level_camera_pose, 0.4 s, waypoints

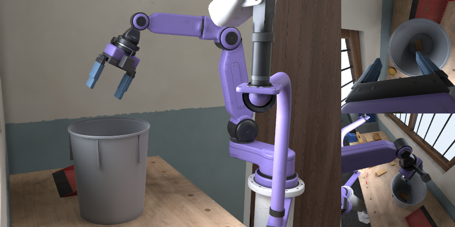R -187 166 1099, -46 88 -9, 65 40 64, 94. Camera 548, 0 21 98, 100 0 0
R453542525454588491565540564094

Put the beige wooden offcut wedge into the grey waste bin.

done
